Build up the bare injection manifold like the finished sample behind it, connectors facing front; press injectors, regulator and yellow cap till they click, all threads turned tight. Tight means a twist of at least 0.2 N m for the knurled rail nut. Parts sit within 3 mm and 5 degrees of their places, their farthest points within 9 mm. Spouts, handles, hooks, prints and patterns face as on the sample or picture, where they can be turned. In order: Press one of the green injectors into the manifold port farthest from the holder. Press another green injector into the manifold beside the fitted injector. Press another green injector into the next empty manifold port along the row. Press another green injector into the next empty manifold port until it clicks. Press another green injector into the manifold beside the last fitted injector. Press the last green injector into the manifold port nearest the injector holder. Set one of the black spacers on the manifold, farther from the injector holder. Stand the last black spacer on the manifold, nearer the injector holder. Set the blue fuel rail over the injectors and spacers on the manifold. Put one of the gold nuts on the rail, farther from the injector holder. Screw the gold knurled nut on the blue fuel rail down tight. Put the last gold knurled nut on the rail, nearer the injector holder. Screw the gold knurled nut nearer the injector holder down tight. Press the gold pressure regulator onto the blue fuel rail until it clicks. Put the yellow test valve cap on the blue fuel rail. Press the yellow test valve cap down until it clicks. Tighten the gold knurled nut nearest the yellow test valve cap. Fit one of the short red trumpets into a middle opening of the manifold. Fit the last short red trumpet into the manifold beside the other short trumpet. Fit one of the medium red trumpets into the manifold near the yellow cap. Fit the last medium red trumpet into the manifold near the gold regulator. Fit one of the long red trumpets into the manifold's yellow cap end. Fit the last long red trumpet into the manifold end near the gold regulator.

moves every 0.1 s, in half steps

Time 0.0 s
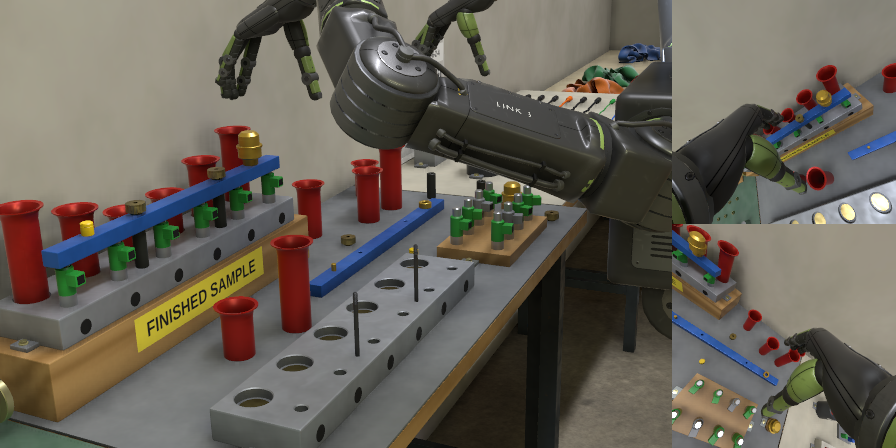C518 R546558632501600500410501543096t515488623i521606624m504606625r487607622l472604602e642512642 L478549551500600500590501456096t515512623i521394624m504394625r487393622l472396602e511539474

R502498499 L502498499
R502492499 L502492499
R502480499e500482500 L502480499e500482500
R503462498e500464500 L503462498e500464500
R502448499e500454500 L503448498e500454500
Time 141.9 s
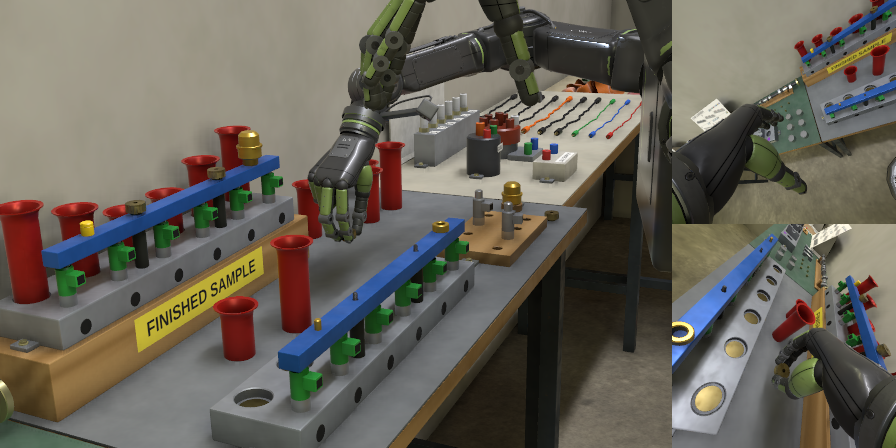C518 R502604562501600501449501414017t516531624i523561625m506565625r490542556l478542551e573546625 L522531427500600500597500476096t515512623i521394624m504394625r487393622l472396602e565542378

R503478421498428501500e433508451
R503478421498428501500e432508443
R503478419500428500500e427508430
R504478417500428500500e427506419
R503476415500428500500e429502407
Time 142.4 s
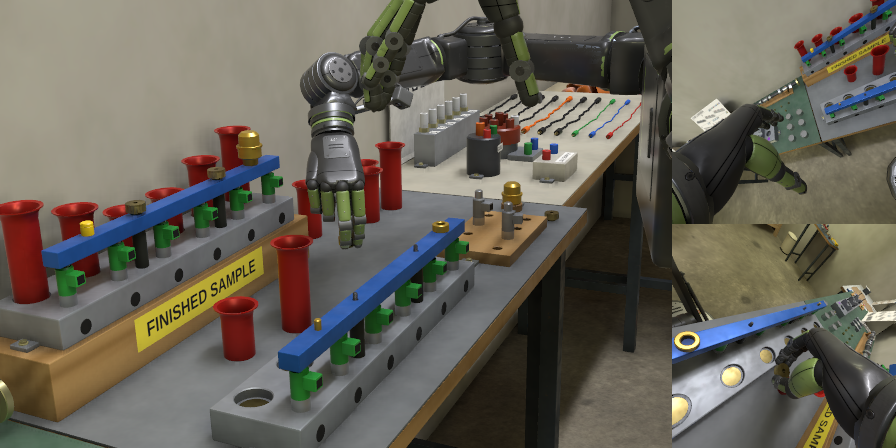C518 R502599540501600500514500401017t516531625i523561625m506565625r489542556l478542551e554548608 L522531427500600500597500476096t515512623i521394624m504394625r487393622l472396602e566541377

R504476412500430500500e434498397
R505474408499432503500t499511497r500501500e438494387
R503474404499434503500e446488373
R502474396500440500500e457486358
R505474388500446500500t499509497i500497499m500493497l500500499e467488345
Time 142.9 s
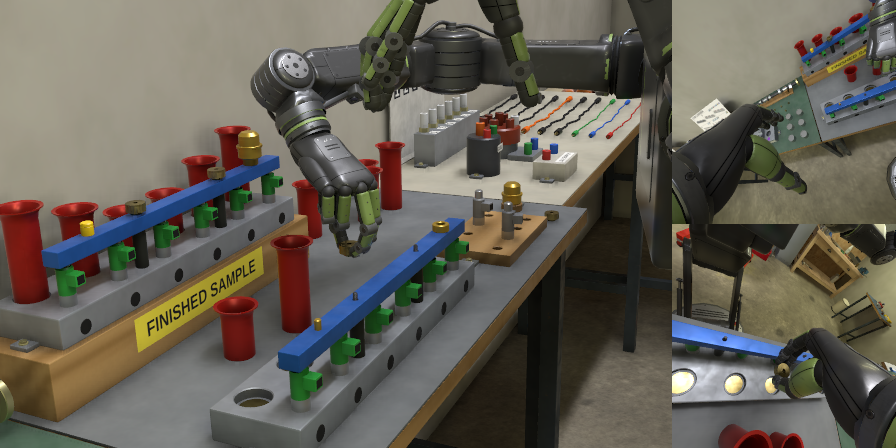C518 R502593514501600500569500428017t515531625i523561625m506565625r490543556l478542551e539546576 L522531427500600500597500476096t515512623i521394624m504394625r487393622l472396602e565541378

R505482393501458502500t499508498i500498499e485490351
R505492403501472502500l501500500e497494361
R504508434500486500500i500499500m500494498
R503518464
R502516488
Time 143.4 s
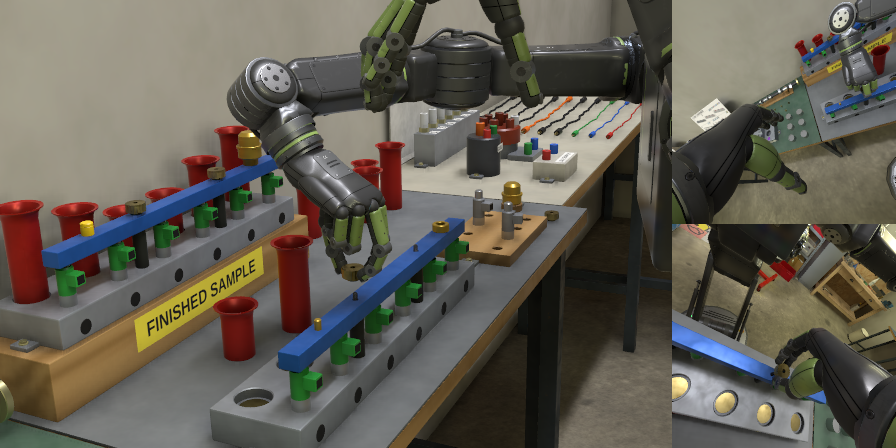C518 R503593492501600501584499446018t515530625i524561625m506565625r490543556l478542551e538546548 L523531427500600500597500476096t515512623i521394624m504394625r487393622l472396602e565541378

R502508499499500503500
hold
hold
R504498500
hold
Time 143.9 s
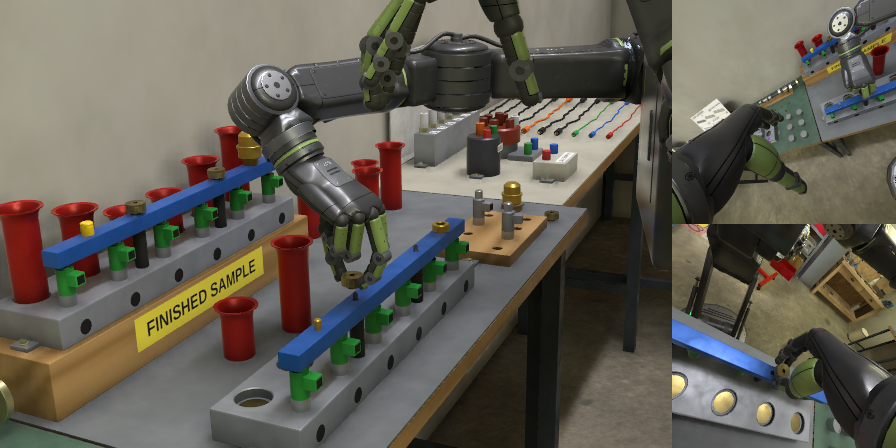C518 R502594492500600500584500446018t515530625i524561625m506565625r490543556l478542551e538547547 L522531427500600500597500476096t515512623i521394624m504394625r487393622l472396602e565541378

hold
R507500506
R509504507497498499500
R509512505496498500500
R506520504
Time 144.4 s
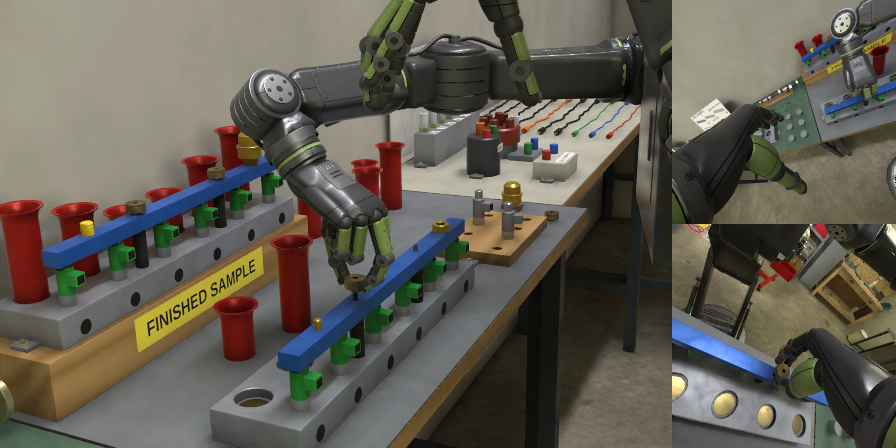C518 R503596493501600499584499447018t515530625i524561625m506565625r490543556l478542551e538548550 L522531427500600500597500476096t515512623i521394624m504394625r487393622l472396602e565541378

R503516503498500501500
hold
Rt501511497i499498499m500493497
Rt501512497
R504502500m500492497
hold
R504500500500504500500t501515496i500497499m500492497
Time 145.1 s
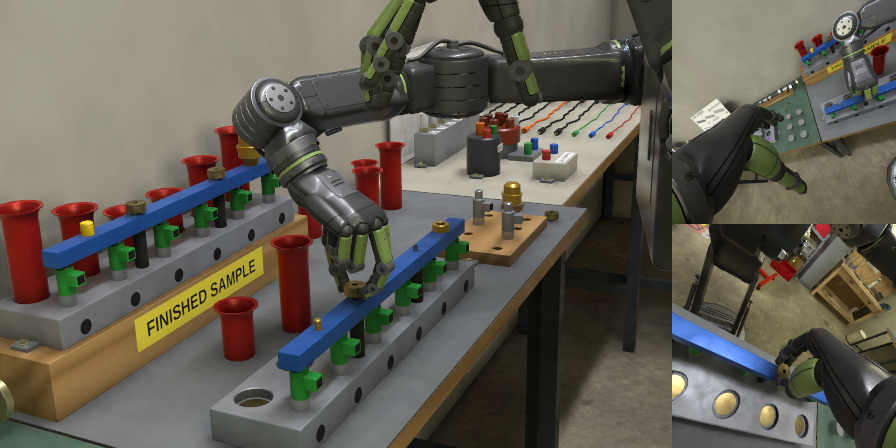C518 R503598493500600498584499447017t515530625i523560625m506564625r490543556l478542551e538549551 L522531427500600500597500476096t515512623i521394624m504394625r487393622l472396602e565541378

R504500499500522500500t501522493i499493498m499488495
R504498499500546500500t502524492e496500560
R504498499500574500500m499487495
R504498499500596500500t501523492e510486612
R504498499498606501500t499516495i499496498m501490496
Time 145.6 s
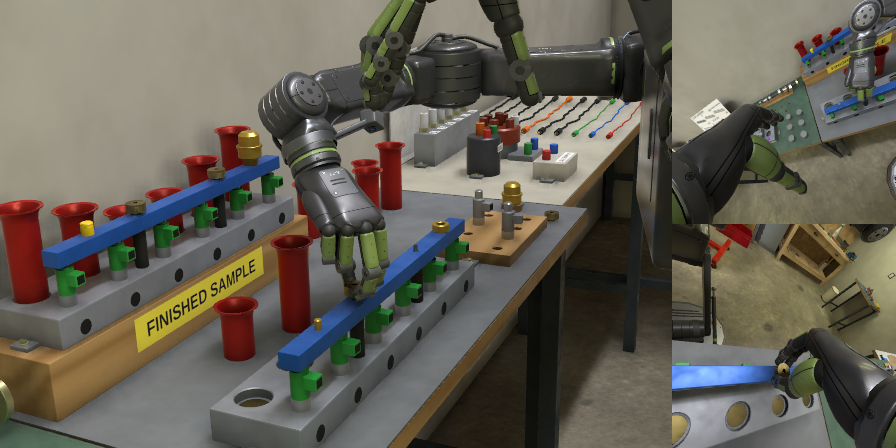C518 R504598493499600499548500412016t516531625i524560625m505564625r490543556l478542551e538548570 L522531427500600500597500476096t515512623i521394624m504394625r487393622l472396602e565541378

R503498497498604501500t499519494i499494498m501489496e519452581
R503498497498592501500t500521493i499493498m500487495e520428550
R503498497498580501500t500523492m499487494
R501498497497572499500t501520493i499494498e518406491
R501498497497566499500t500516495i499497499m500489496r500500499
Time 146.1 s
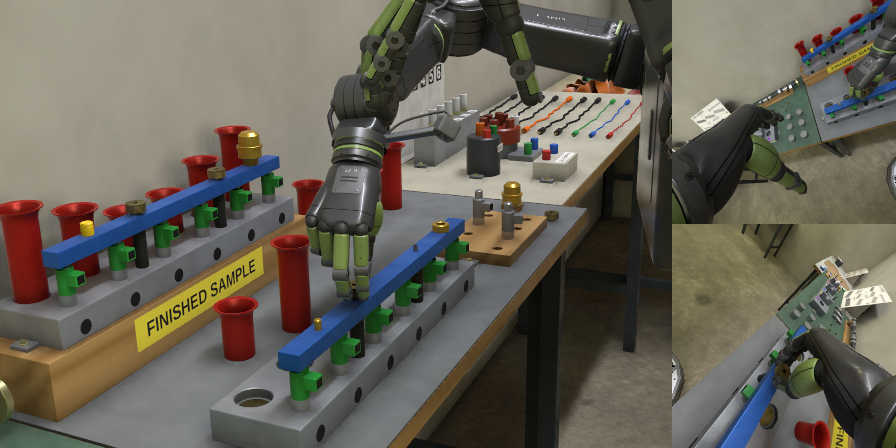C518 R504598492498600501475500403016t515531625i524559625m506564625r490543556l478542551e543529581 L523531427500600500597500476096t515512623i521394624m504394625r487393622l472396602e565541378

R501498497498560501500
R501498497498556501500
R502498499500556500500t501518494m499489495e523434437
R500500500501562497500e504480462
R498500501499570498500t502517495i499496499e489516483
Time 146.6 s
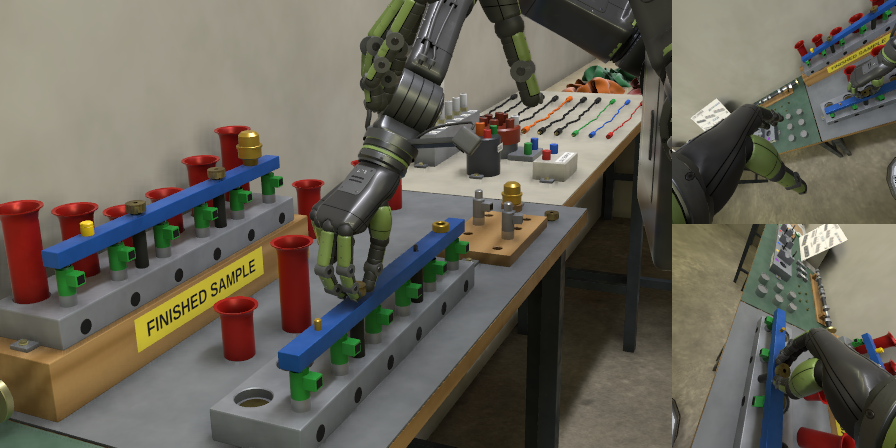C518 R504599492499600502424501435016t514531624i523560625m506564625r490543556l478542551e548510568 L523531427500600500597500476096t515512623i521394624m504394625r487393622l472396602e565541378

R498500501498574501500t502519494i499495498m500487495e479538489
R498500501501586502500t502522493i499493498e470558478
R496500501500602500500t502523492m500486494e462580459
R497502503500610500500m499486494e462600446
R498502505502608499500e469608437
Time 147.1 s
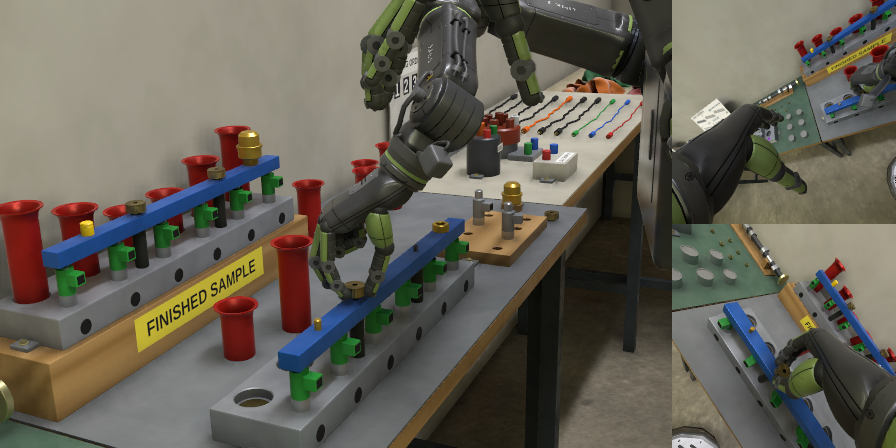C518 R503598491499600502401499512016t515531624i524559625m507564625r490543556l478542551e541526560 L523531427500600500597500476096t515512623i521394624m504394625r487393622l472396602e565541378

R498502505502590499500e481596441
R500502506502566499500t501518494i499495498m500489495e490576448
R503502507501518497500t500507498i500498499m500496498
R505502507499472498500t500499500i500501500m500501500
R507502506499432498500t500497500i500503500m500503500e496520566
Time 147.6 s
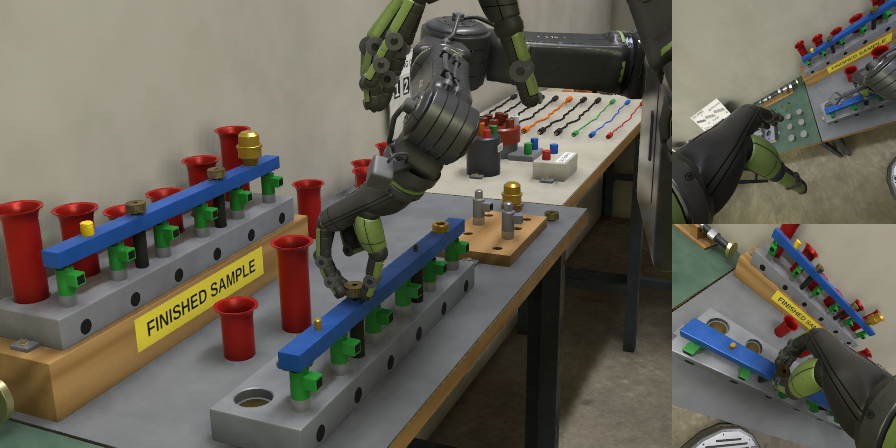C518 R502598491500600503411498545018t516529625i524560625m506564624r490543556l478542551e538540555 L522531427500600500597500476096t515512623i521394624m504394625r487393622l472396602e565541378

R509502505499406496500t499496500i500505500m500505500e498536589
R507502506499394496500t499494499i500510500m500508500r500499502l500500502e505540601
R506500504499390498500i500510500m500505501r500498506l501498505e512534596
R505498502497392499500t500498500i500505500m500501501r500499504l500499503
R505498502497398499500r500497504l501498505
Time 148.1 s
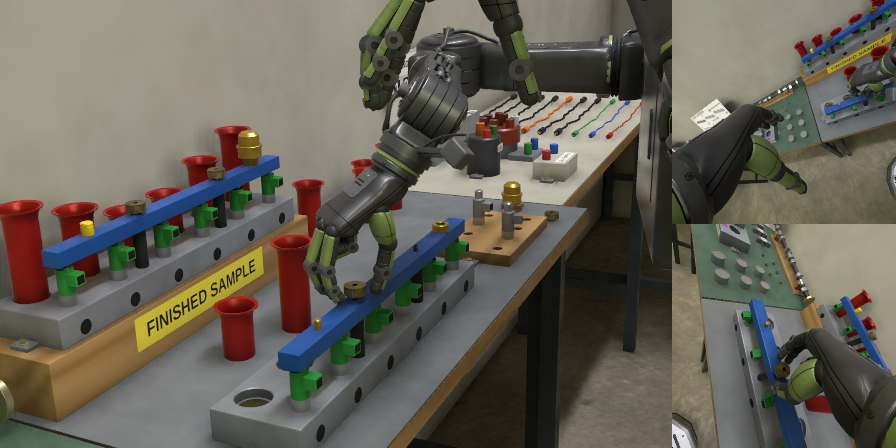C518 R503599492500600502410501456034t515523624i524572625m506572625r490542560l478541555e539548578 L522531427500600500597500476096t515512623i521394624m504394625r487393622l472396602e565541378

R504496505497406499500i500499500r500498504e511504545
R503496503497414499500i500499500m500499500e508480527 Le504500500
R501494502497420499500r500500502l500500502
R500494504497422499500r500500502
R501496504497422497500r500501502
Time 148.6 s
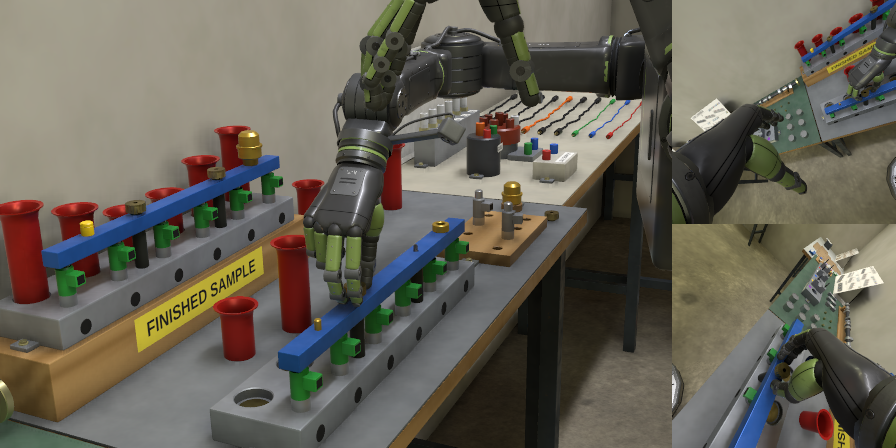C518 R504598492500600501468501405032t515523624i524571625m506570625r490539565l479539559e541550584 L523531427500600500597500476096t515512623i521394624m504394625r487393622l472396602e566541378

R501498502497418499500
R501498502500408500500e486526437
R501498502500400500500t500505500i500496500m500495500e480496411
R500496500500396500500e482478389
R500496500500400500500t500505500i500496500m500495500
